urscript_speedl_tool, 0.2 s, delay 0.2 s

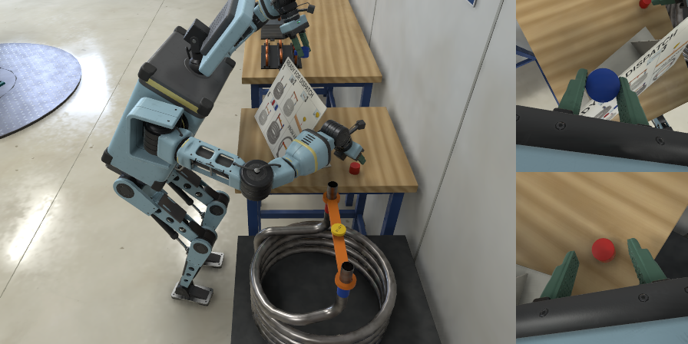R 326 944 1212, 47 78 42, 67 0 -74, 63. L 160 687 1531, 38 88 -28, -60 0 -80, 37. Base. Camera 1027, -1 64 77, 100 2 0

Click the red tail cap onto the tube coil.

speedl(in_tool([-0.037, -0.005, 0.087, 0.00, 0.00, 0.00]), a=5) # right
rq_move(109) # right
speedl(in_tool([0.000, 0.000, 0.000, 0.00, 0.00, 0.00]), a=5) # left
rq_move(192) # left
set_base([0.000, 0.000, 0.00])
